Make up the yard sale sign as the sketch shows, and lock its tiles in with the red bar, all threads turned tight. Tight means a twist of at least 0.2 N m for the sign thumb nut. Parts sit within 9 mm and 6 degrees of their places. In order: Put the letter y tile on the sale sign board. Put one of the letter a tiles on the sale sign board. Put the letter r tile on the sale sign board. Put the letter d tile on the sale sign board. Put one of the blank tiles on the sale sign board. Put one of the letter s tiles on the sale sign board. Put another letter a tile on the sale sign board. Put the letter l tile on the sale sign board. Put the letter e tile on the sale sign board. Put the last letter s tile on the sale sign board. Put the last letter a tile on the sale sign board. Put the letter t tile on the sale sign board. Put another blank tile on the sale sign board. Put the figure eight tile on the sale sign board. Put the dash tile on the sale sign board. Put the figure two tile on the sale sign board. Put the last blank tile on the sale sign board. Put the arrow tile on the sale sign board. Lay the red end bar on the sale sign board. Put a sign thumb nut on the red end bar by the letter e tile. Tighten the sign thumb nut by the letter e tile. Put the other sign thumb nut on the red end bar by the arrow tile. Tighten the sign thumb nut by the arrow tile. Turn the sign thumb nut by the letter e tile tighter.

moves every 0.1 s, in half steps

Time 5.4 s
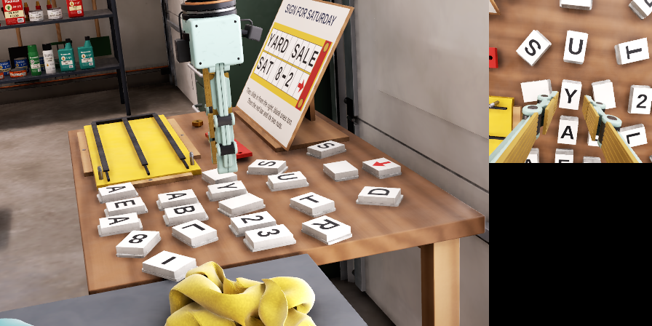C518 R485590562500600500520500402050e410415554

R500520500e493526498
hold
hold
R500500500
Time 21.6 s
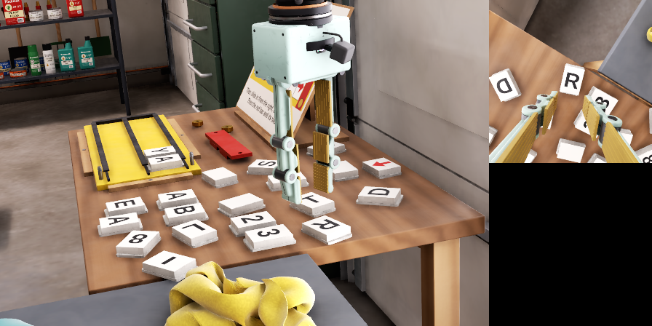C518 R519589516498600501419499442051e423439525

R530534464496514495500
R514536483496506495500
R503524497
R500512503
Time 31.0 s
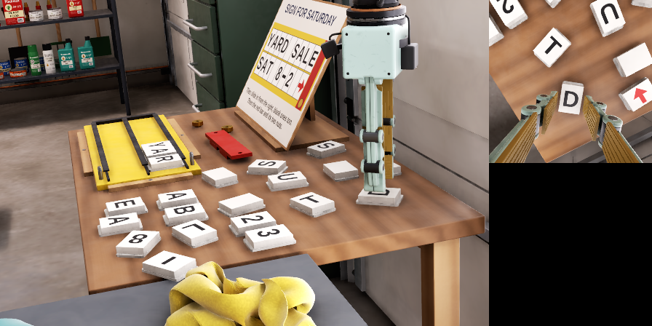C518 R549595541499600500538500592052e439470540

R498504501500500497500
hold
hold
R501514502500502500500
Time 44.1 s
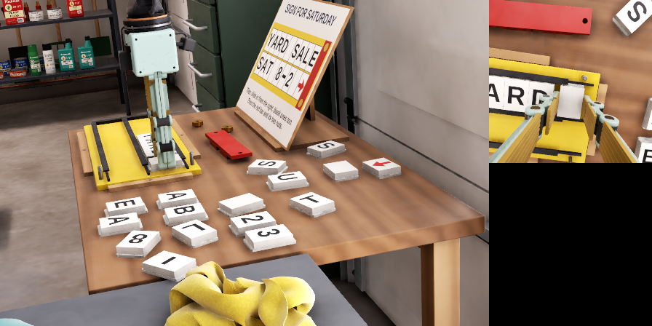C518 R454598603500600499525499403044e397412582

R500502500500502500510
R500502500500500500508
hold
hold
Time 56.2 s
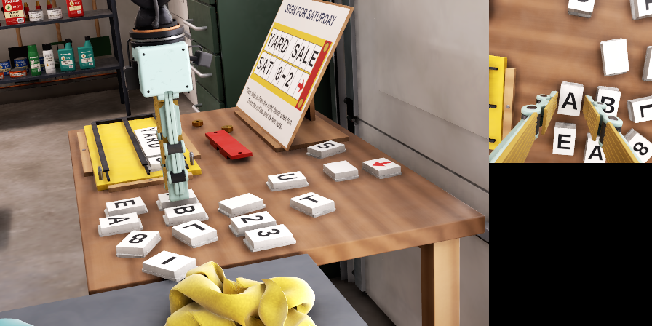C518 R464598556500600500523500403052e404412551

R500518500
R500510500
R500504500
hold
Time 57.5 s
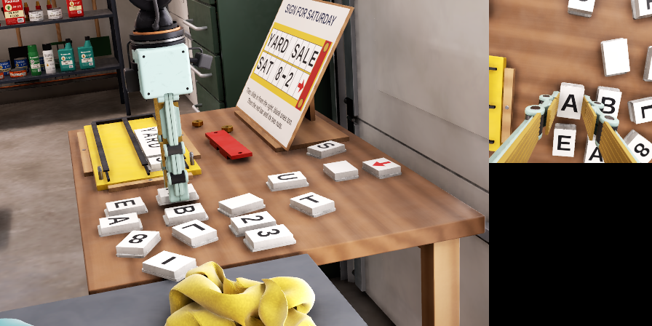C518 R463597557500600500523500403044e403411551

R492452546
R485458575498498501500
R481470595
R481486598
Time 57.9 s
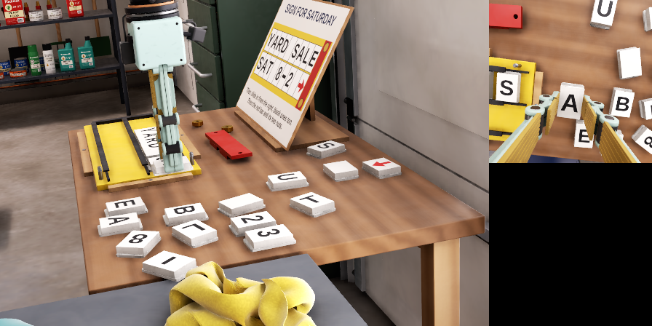C518 R461588571501600499524499403044e396405561

R483498585501498502500
R488518563
R493534541
R497542518
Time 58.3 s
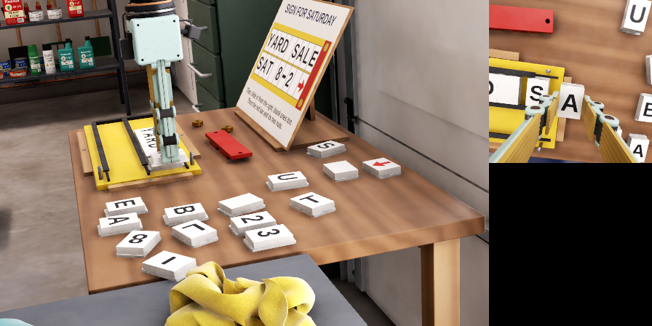C518 R458591586500600498525498403044e396408571

R500536506
R500520497
hold
hold
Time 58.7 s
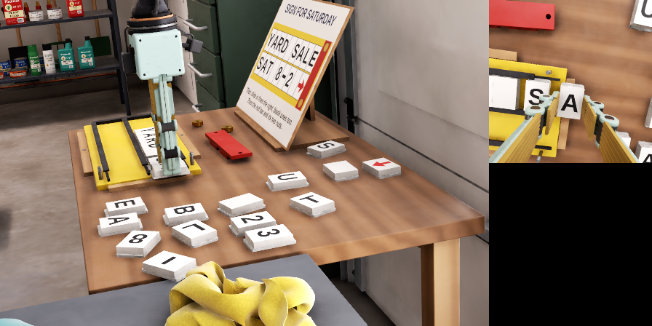C518 R458596586500600499524500403044e399411571

hold
R500506503
R500510506
R497508515
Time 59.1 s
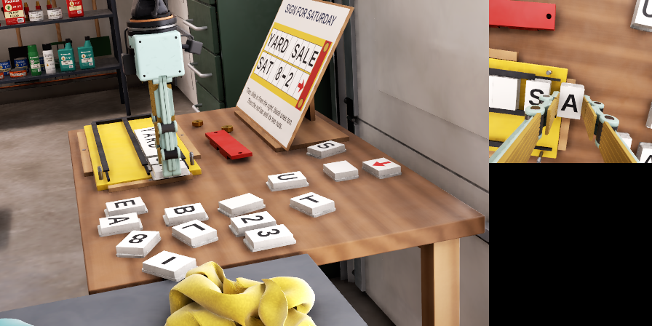C518 R458597587500600499524499403044e400411572

R492502528
R486502546
R486504557
R486504557
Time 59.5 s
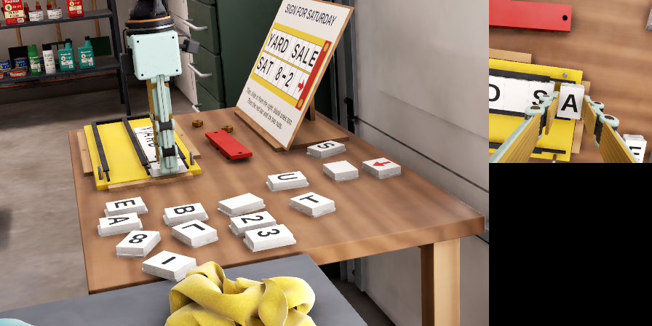C518 R456598596500600499524499403044e398412578

R486502549
R491502529
R496502511503498500500
hold
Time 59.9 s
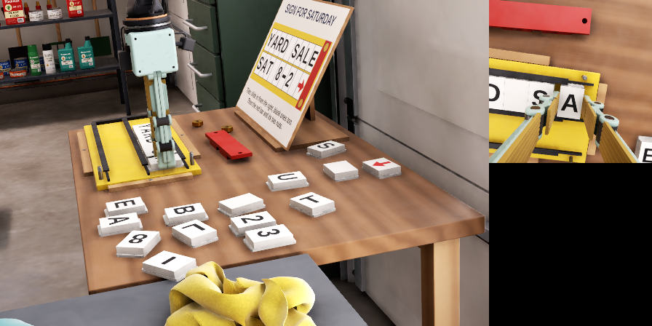C518 R454598603500600499525499403044e397412582

hold
R502502499500500500510
R502502499500500500508
hold
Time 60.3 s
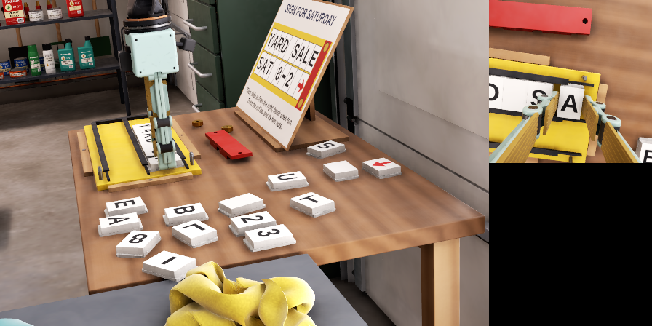C518 R454598603500600500525500403054e397412582

hold
R498498501
R500482500
R502466496500502500500
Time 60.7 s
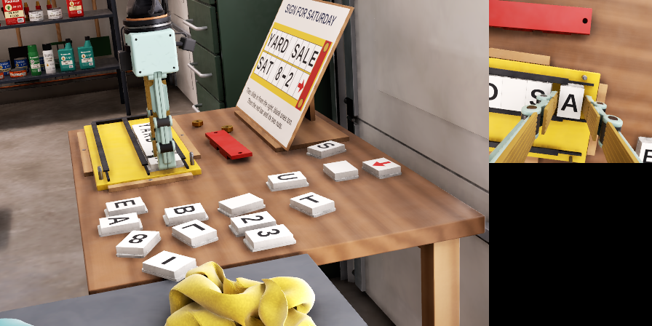C518 R454597603500600500525500403052e396411581

R506456474500512500500
R513460450500522500500
R519476418500534500500
R525492394498544501500
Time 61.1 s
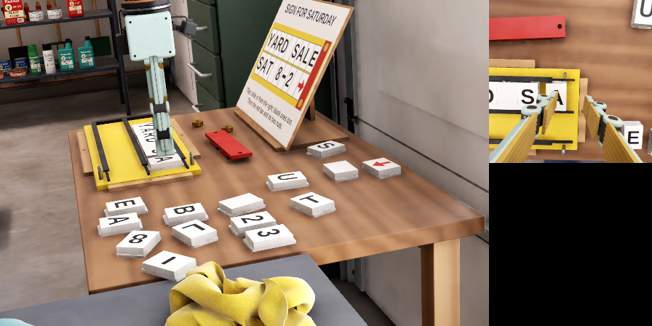C518 R456589592501600500510500400052e394406573

R529502380500550503500
R529502380498550501500
R528500379497550500500
R526500383497548500500
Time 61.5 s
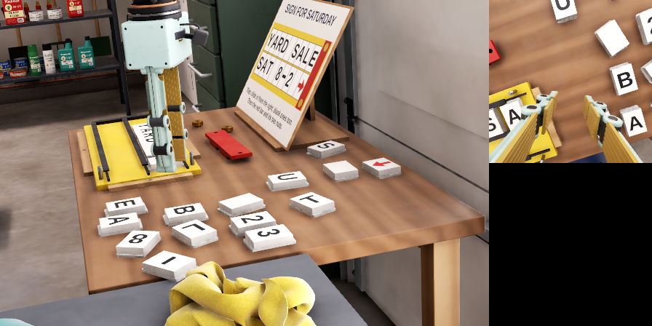C518 R462589566499600501472501404052e398406556

R528500382497548500500
R528502382497550500500
R528500382496550498500
R529500383496548498500
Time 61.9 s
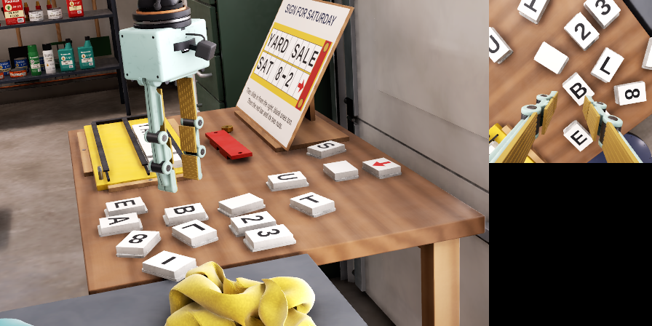C518 R468589541499600502439501421052e400408540

R526500391494546500500
R522504405496540501500
R515518432496528498500
R511532454496518498500
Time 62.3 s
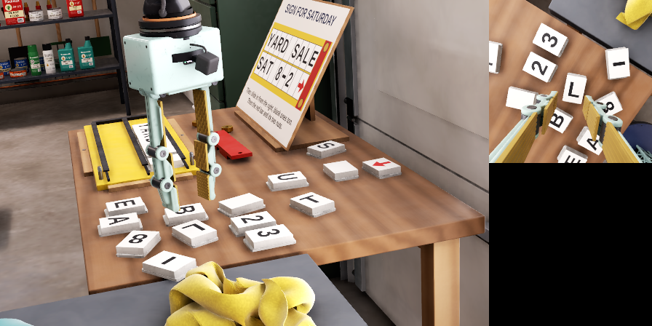C518 R473590520499600502419500442052e403411527

R507534481
R503526495
R498514501
hold
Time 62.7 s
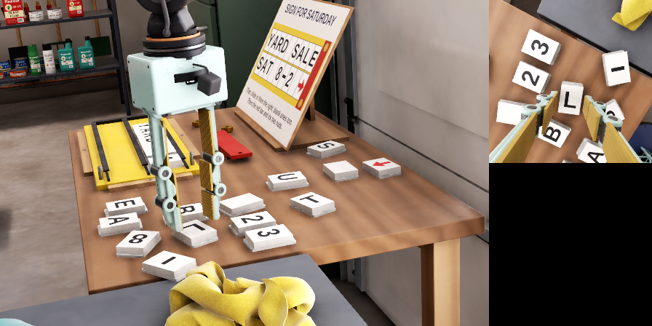C518 R473596518499600500417500445052e406415525

hold
hold
R501512502500502500500
R501522502
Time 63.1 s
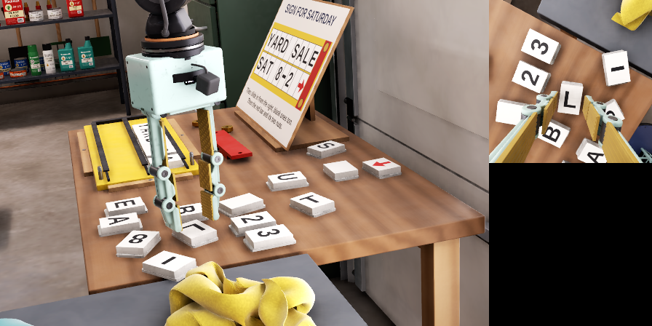C518 R473597518500600500416500445052e406415526

R503526500
R500518500
R500510500
hold
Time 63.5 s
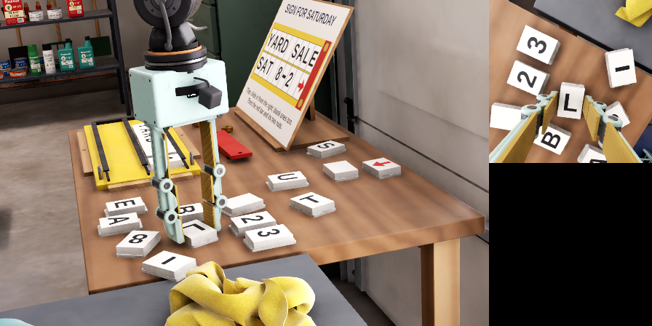C518 R473601518499600500416500445052e409418525

hold
R500500500500500500482
hold
hold
hold
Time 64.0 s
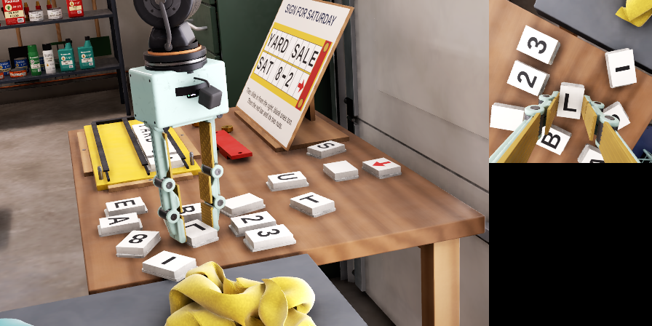C518 R473601518500600500416500445044e409418525

hold
hold
R500496500
R500482500
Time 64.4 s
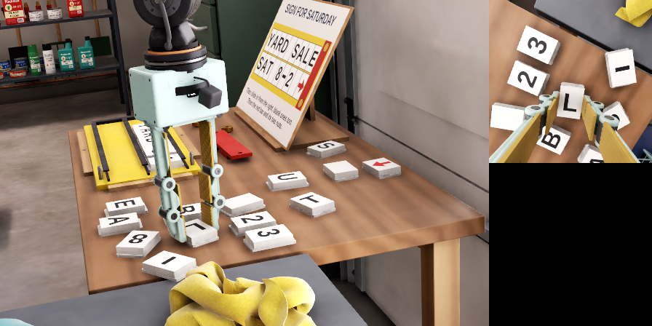C518 R473600518500600500416500445044e409418525

R498466504500498500500
R494454524500488500500
R489452549500474500500
R481458579498458501500
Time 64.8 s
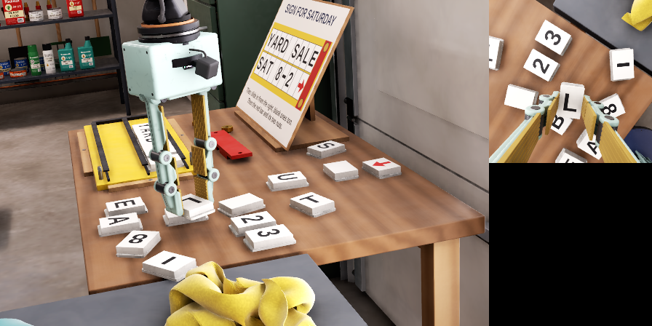C518 R472590525501600500425500434044e403411529

R475472603500448503500
R474486614500442503500
R475496613501442502500
R475500613504442502500
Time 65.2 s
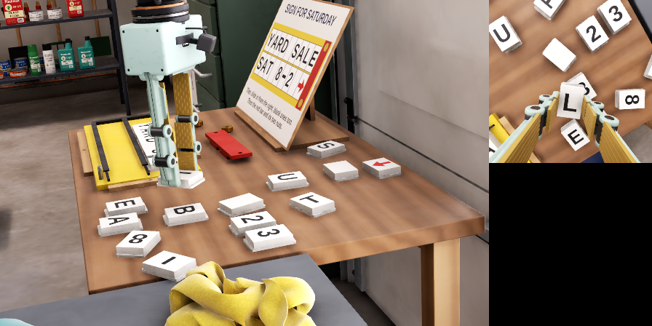C518 R466588549501600498459498409044e399406545

R475500613504442502500
R473500613504442502500
R473502613503442503500
R475500603504446502500
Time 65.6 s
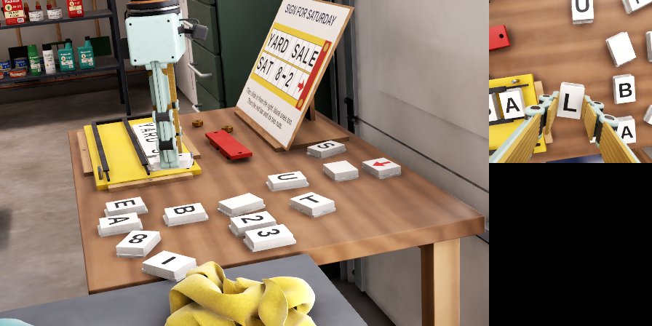C518 R461588573500600498502498400044e396405560

R480504591504454502500
R485518565504466502500
R489534543503478500500
R496540520503490500500
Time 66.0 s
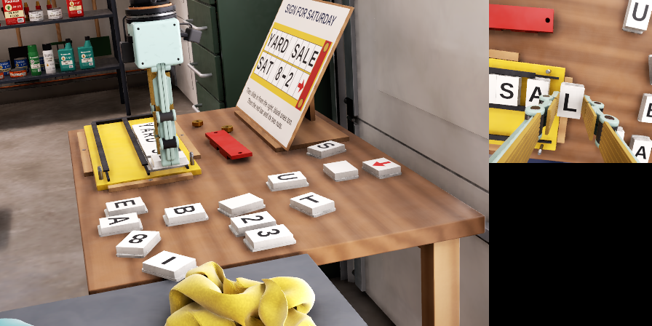C518 R458592586500600498525498403044e396408570

R500532506
R502520499503500500500
hold
hold
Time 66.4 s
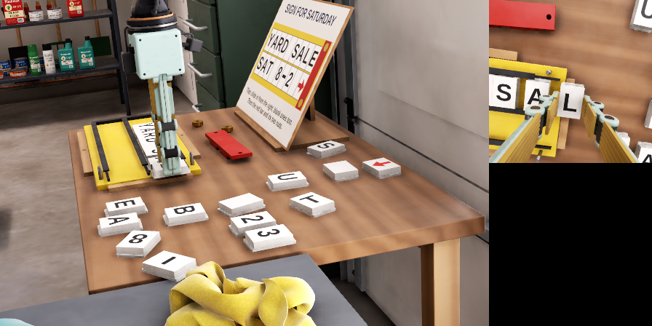C518 R458596586500600500525500403044e399410571

hold
R498506501
R498512504
R496510517
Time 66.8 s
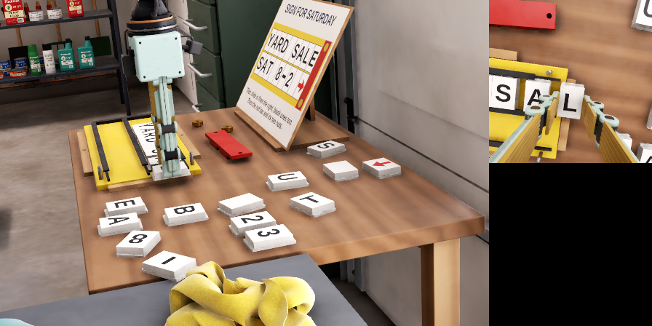C518 R458598587500600500525500403044e400411571

R492504531
R486502546
R484504555
R486502557
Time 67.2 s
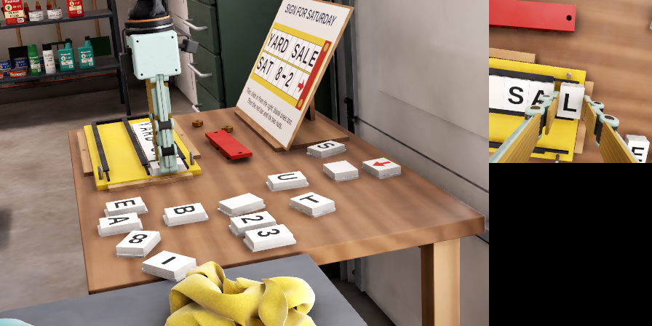C518 R455598597500600499525499403044e398412578

R487502550
R493504529
R498504510
hold
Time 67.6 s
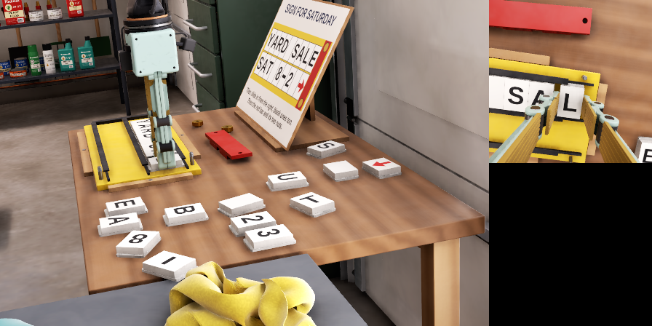C518 R454598603500600500525500403044e397412582

hold
R499502498500502500510
R499502498500500500508
hold
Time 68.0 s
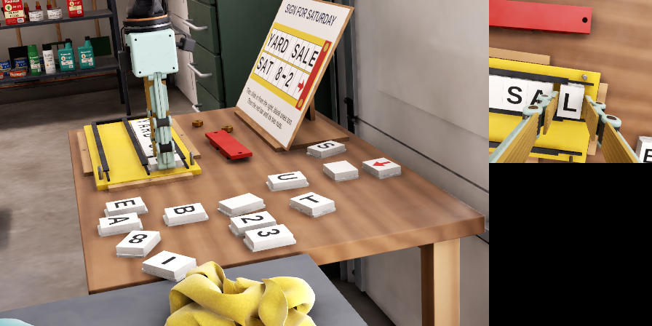C518 R454598602500600500525500403054e397412582

R502502499
R502492499
R500474500
R498460488
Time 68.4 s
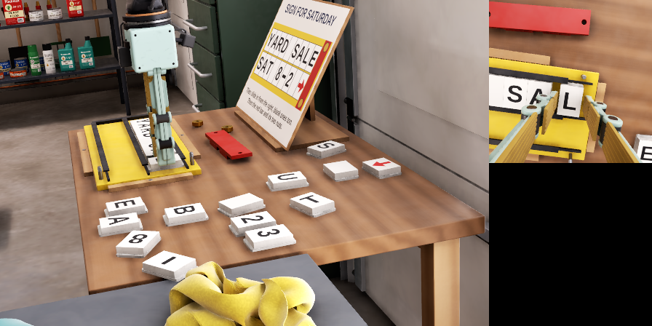C518 R454595602500600500525500403052e396411581

R494456468
R486468441
R480484418
R477496402500498500500
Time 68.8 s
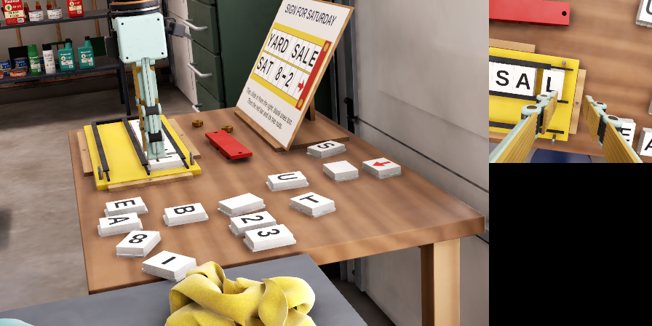C518 R450589588500600500525500403052e392404573

R477500396
R476500397498498501500
R476502397497498503500
R478500403
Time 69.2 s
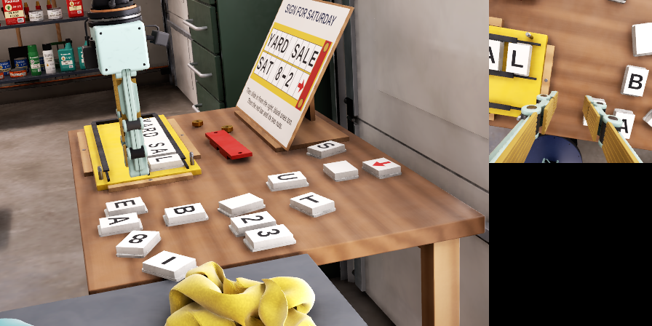C518 R445589566501600501527501404052e391400558

R479498410496498501500
R483508428
R490526451
R494536474
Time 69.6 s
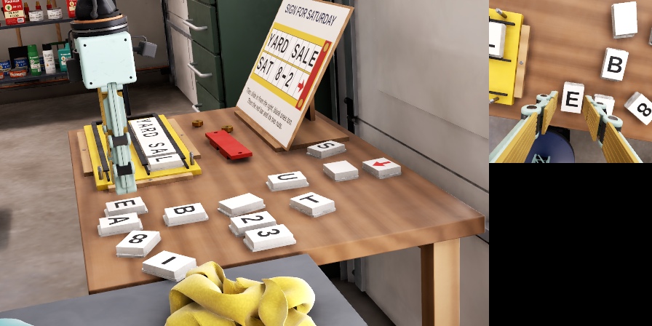C518 R442592552500600501528501404052e392400548

R497532490
R500518497
R501508502
hold
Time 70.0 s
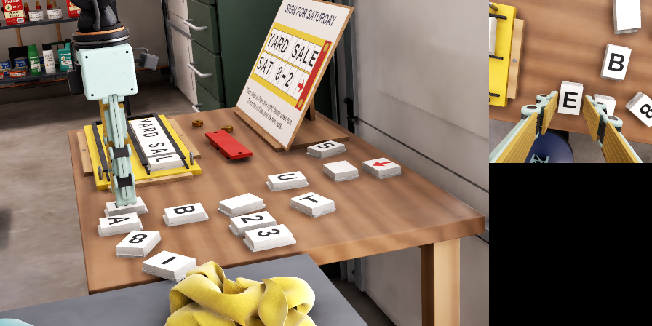C518 R442596552500600500528500404052e395403548

R500500500500500500500
hold
hold
hold
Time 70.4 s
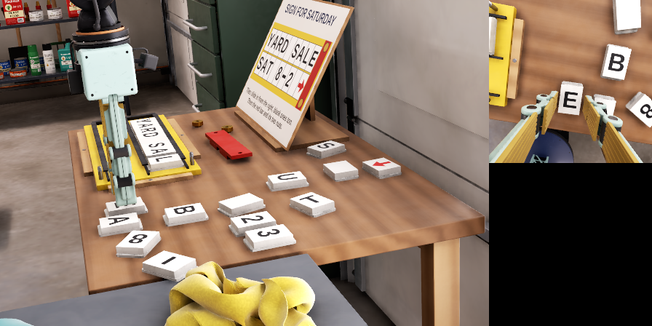C518 R442596551500600500528500404052e395403548

R500512500
R498522501
R500526500
R500518500
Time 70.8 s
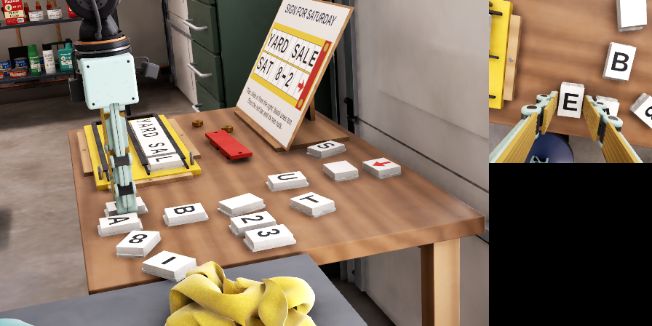C518 R442600552500600500528500404052e398405549

R500510500
hold
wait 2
R500500500500500500482
hold
